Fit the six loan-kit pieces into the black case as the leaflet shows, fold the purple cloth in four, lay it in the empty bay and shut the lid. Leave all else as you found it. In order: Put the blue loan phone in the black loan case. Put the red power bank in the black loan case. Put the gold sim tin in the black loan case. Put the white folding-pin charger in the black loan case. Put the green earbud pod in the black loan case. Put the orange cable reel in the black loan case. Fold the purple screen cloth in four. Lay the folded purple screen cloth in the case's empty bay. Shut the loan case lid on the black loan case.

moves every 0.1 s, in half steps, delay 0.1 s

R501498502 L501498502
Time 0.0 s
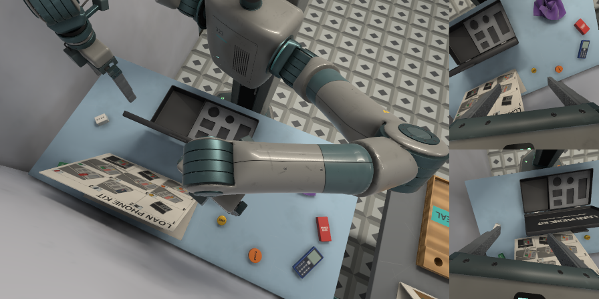C572 R426641345500600500577500436128e390588421 L498641268500600500577500436128e582589277

R501496502 L501496502
R501488502e498492496 L501488502e495492498
R501478502e498482496 L502476504e495480498
R502464504e499466498 L500464504e495466498
R500452504e499456498 L502452504e495454498
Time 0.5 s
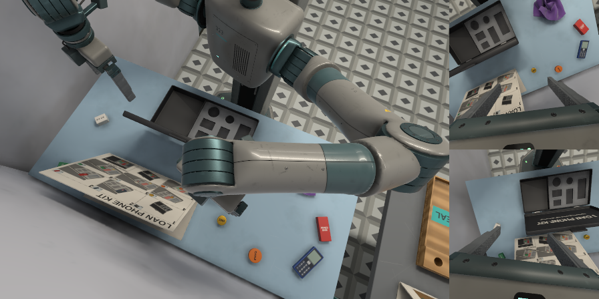C572 R426638345500600500577500436128e390585421 L498639268500600500577500436128e582586277

R500440504e501448497 L501440502e496446500
R499432503e501444497 L501432502e494442501
R501432502e502444495 L501432502e494442501
R501436502e500446496 L499436503e493444499
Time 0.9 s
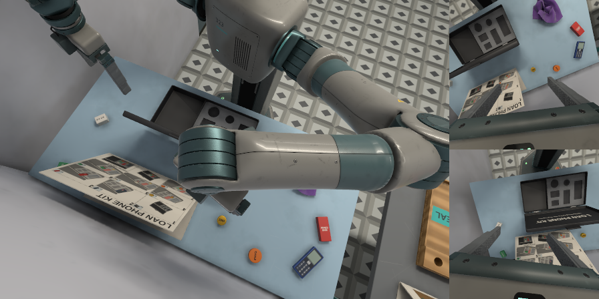C572 R426628345500600500577500436128e390576421 L498629268500600500577500436128e581577278

R502442504e500446496 L501440502e495446498
R501442502e500446496 L501442502e495446498
R501446502e498446496 L501444502e495446498
R501442502e500446496 L502442504e495444498
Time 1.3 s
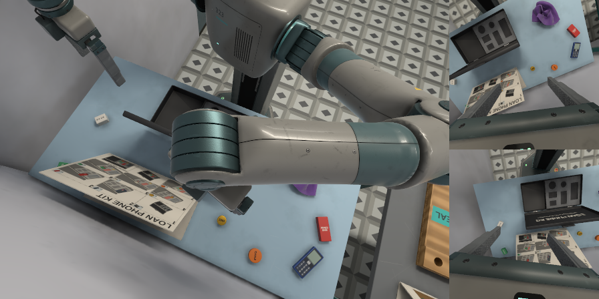C572 R426619345500600500577500436128e391567421 L498620268500600500577500436128e581568278

R502446504e498448496 L502444504e495446498
R502442504e498448496 L502442504e495446498
R502444504e498448496 L501444502e495446498
R501442502e500446496 L499442503e495446498
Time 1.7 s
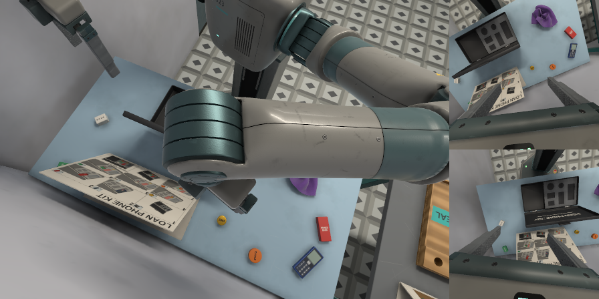C572 R426610345500600500577500436128e391558421 L498611268500600500577500436128e581559278

R501442502e500446496 L499442503e495446498
R501444502e498446496 L500444504e495446498
R502442504e498446496 L502440504e495444498
R502444504e498446496 L502442504e495444498
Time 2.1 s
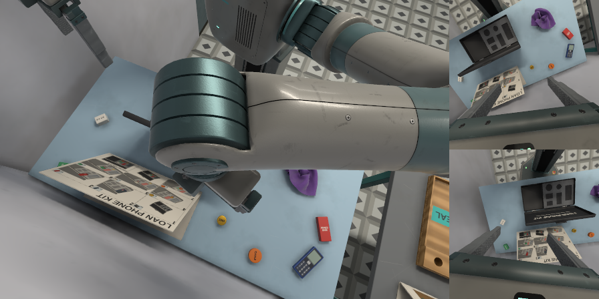C572 R426601345500600500577500436128e391549421 L498602268500600500577500436128e581550278

R502442504e498446496 L501440502e495444498
R501440502e500444496 L501440502e495444498
R499440503e500444496 L501442502e495444498
R499440503e500444496 L502442504e495444498
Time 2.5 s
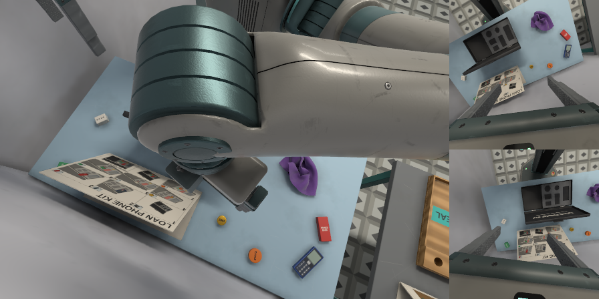C572 R426592345500600500577500436128e391540421 L498592268500600500577500436128e581541278

R502446504e498446496 L502444504e495446498
R502452504e496450497 L502452504e496448497
R502464504e496460496 L501462502e496458496
Re496476497 L501478502
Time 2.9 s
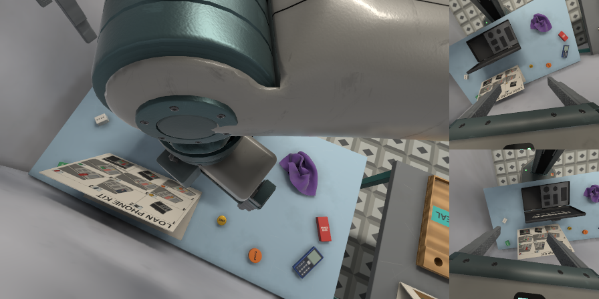C572 R426584345500600500577500436128e390531421 L498584268500600500577500436128e582532277

R499488503
hold
hold
hold
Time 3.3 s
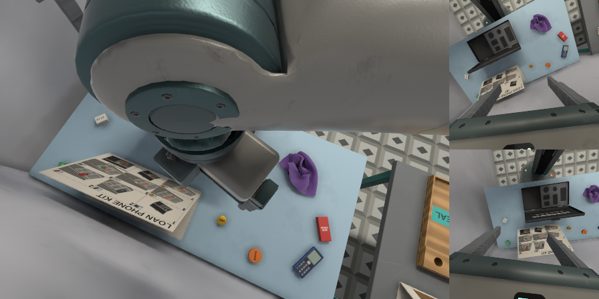C572 R426583345500600500577500436128e390530421 L498584267500600500577500436128e582531277

hold
R502498504
B500500502
B497503511
B492508528
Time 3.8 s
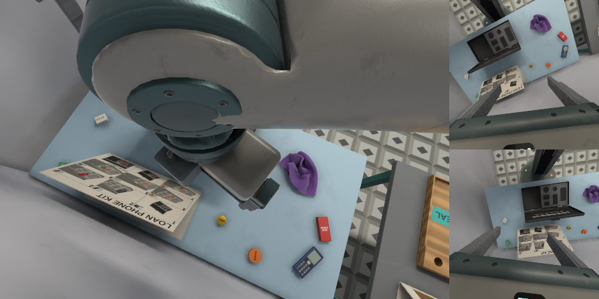C572 R427583344500600500577500437128e391530419 L500583267500600500577500437128e584531278

B486513546
B482516559
L516496501 B480518566
B480518565
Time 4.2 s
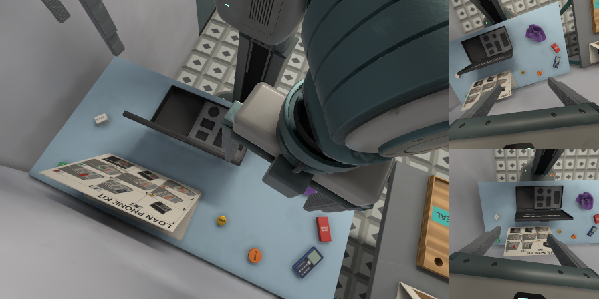C572 R449583330500600500586500449128e401529399 L533583265500600500586500449128e614531289

B483516557
B488511542
B494506524
hold
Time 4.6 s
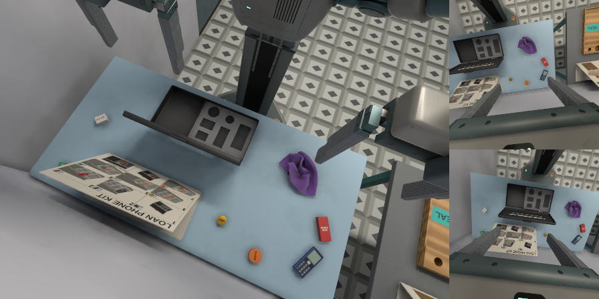C572 R469583321499600500592501460128e412530384 L560583268499600500592501460128e636531300

hold
hold
hold
hold
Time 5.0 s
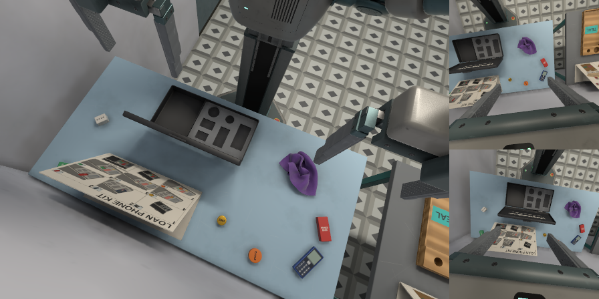C572 R467583321500600500592500461128e412530383 L558583267500600500592500461128e636531301

hold
hold
hold
R495502503500502500460 L496500502500498500460
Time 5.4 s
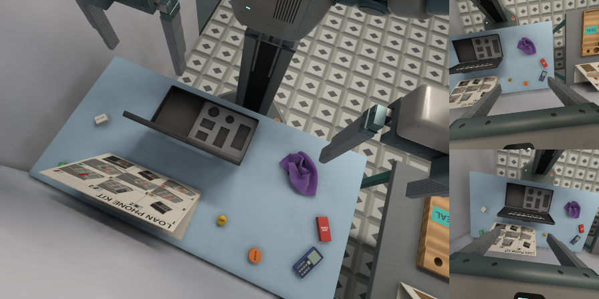C572 R468583321500600500592500461128e412530383 L560583267500600500592500461128e636531301

R486514507500508500460 L501512497500492500460
R476530514500516500460 L507526492500482500461
R457554521500530500484 L512546483500470500500
R442574527500540500500 L514562475500460500500
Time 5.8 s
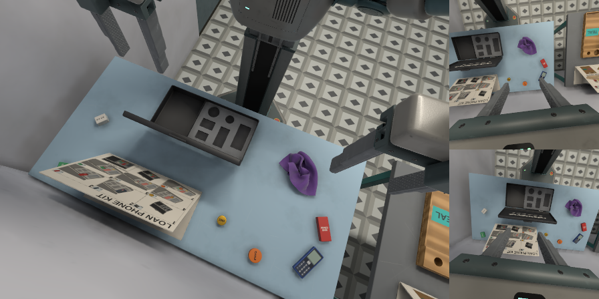C572 R465587322500600500589500454072e409532385 L560587266500600500595500468074e637532300

R429586528500546500500e449544545 L514574469500454500500e506526486
R424592531500548500500e448546548 L514580466500452500500e506526486
R424594531500548500500e449548550 L514580466498452501500
R425594533500550500500e451552549 L517580467498452501500
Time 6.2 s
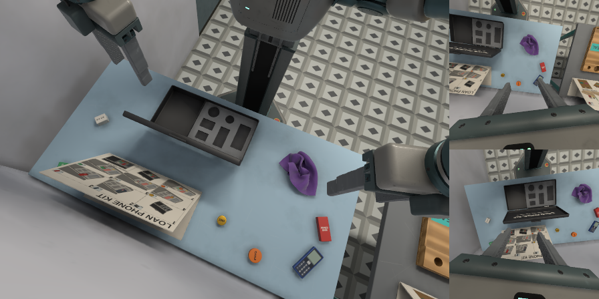C572 R453602326500600500574500432072e401539393 L562599260500600501600500493074e639536298

R427592532500550500500e453554550 L517578467498450501500
R427592532500550500500e457556548 L517578467500450500500
R426592530500550500500e460556546 L517580467500450500500
R424594531500550500500e463556547 L517580467499450498500
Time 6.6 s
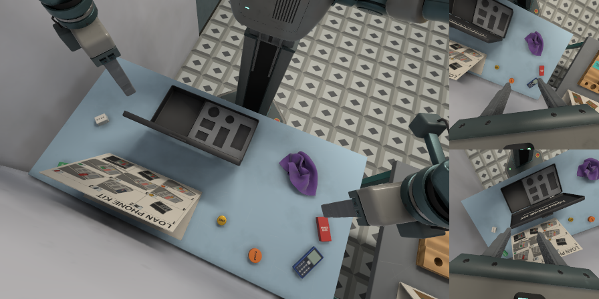C572 R441617331500600500552500415072e393548402 L565612255500600501598500521074e640541296

R426594530500550500500 L517580467497450499500
R427594532500548500500 L517580467498452501500e498542479
R426592530498548501500 L517580467498452501500e503558474
R426592530499550503500 L517580467498452501500
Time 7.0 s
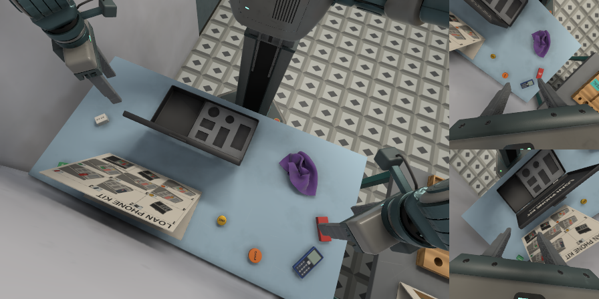C572 R429632336501600500527500404072e388557410 L567626249500600500588500547074e640547293

R426592530499550503500 L519580466500450500500
R426594530501550502500 L519580466500450500500
R426594530500550500500 L517580467500450500500e494552479
R426594530500550500500 L517580467498450501500e494556479
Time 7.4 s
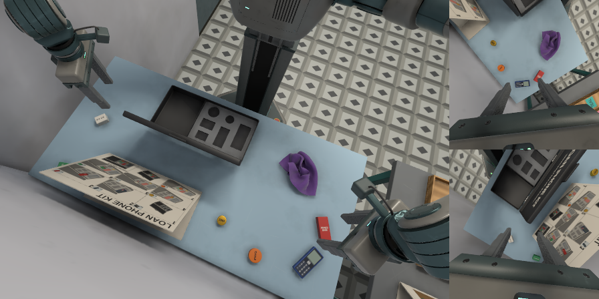C572 R417648340500600500499500400072e384566418 L570639243500600501572499570074e640555289

R427594532500550500500e489544537 L517580467498450501500e491554478
R427592532498548501500 L517580467498450501500
R427594532499548503500e490550534 L516578465498452501500
R427594529499548503500e491556531 L517580467497452499500
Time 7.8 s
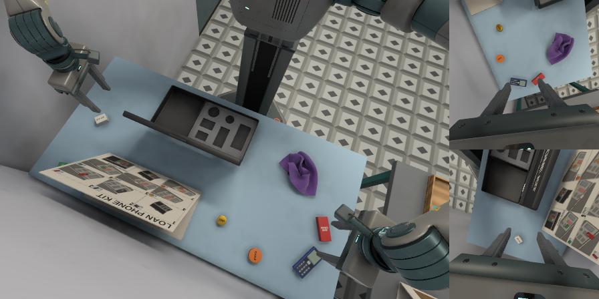C572 R405663345501600500472500404072e382574425 L572652237500600500550500587074e639563287

R426594530501550502500 L517580467497452499500
R427594529500550500500 L517580467500450500500e482552482
R427594529500550500500 L517580467500450500500e488562484
R429594528498550501500 L519580466498450501500
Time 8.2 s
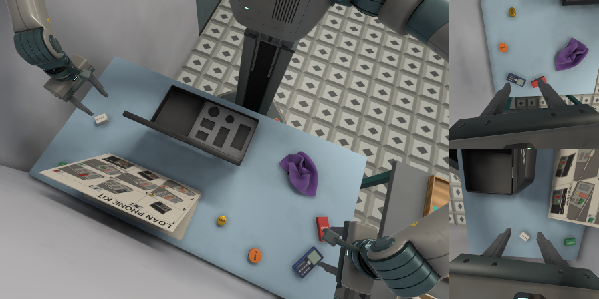C572 R393679349501600501446501416072e381582428 L575665232500600500524500597074e637570284

R429594528499550503500 L519582466498450501500
R429596528499550503500 L517580467498450501500
R432596529499548503500 L515580468498452501500
R437596527498548501500e502548495 L515580468500452500500
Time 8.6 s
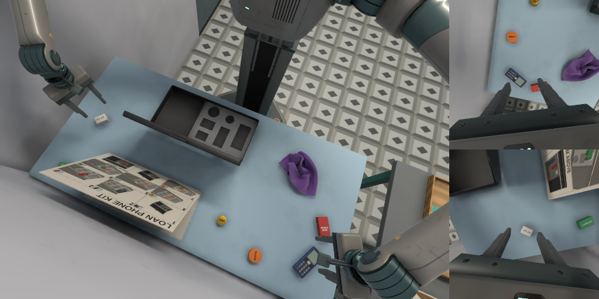C572 R381694353501600500425501434072e381588429 L577678226500600500496500600074e634579282

R450582520498540501500 L517582467498452501500
R465566515498532501500 L517582467498450501500
R482538509 L518582469497450499500
R494518505 L518580469497450499500
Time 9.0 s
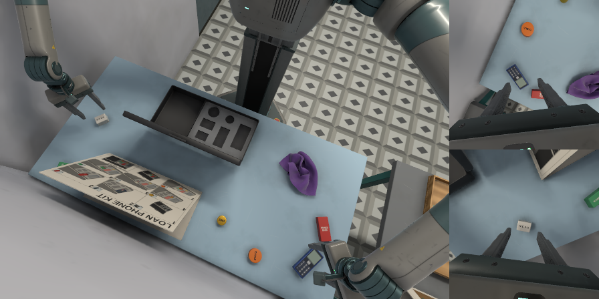C572 R374707356501600500414501450072e381594429 L579692220500600500469500595074e629587280

L517580471499452498500
L514578473498452501500
L512568479498460501500
L509554487498468501500
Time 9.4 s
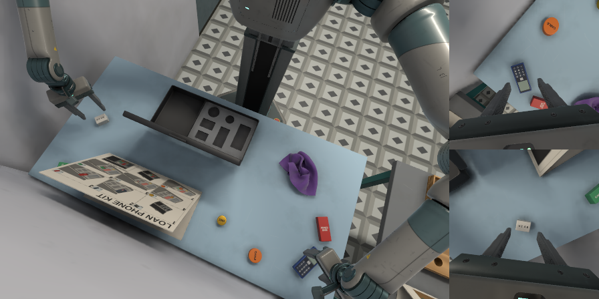C572 R374708356500600500413500451072e381594429 L582705216500600501445500584074e623597278

L505532493
R501496502500502500500
hold
hold
